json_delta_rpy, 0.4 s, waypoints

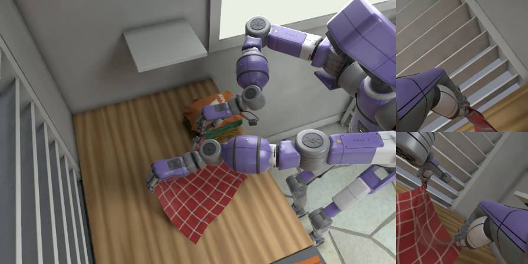R 570 -226 962, 41 -10 -91, 88 -23 43, 0, tips 13 42 125, 21 48 125, 4 50 126, -12 46 122. L 809 -78 972, 59 -2 -81, -81 3 -59, 0, tips 14 -40 125, 22 -50 126, 4 -47 126, -12 -47 122. Base. Camera 835 416 1823, -22 -58 -78, -93 36 0

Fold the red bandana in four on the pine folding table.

{"right": {"position": {"x": -1.1, "y": 0.1, "z": -9.0}, "thumb": {"thumb_x": 2.9, "thumb_y": 12.8, "thumb_z": -4.0}, "index": {"index_x": -1.6, "index_y": -6.8, "index_z": -3.0}, "middle": {"middle_x": 0.5, "middle_y": -4.6, "middle_z": -2.2}}, "left": {"position": {"x": -0.2, "y": -3.0, "z": -13.0}, "rotation": {"roll": -0.1, "pitch": -3.5, "yaw": -3.2}, "thumb": {"thumb_x": 1.7, "thumb_y": -13.9, "thumb_z": -5.1}, "index": {"index_x": -1.8, "index_y": 8.5, "index_z": -3.0}, "middle": {"middle_x": 0.5, "middle_y": 3.2, "middle_z": -1.6}, "ring": {"ring_x": 0.0, "ring_y": 0.1, "ring_z": 0.0}}, "base": {"forward": -0.2, "left": 0.0, "turn_left": 0.0}}
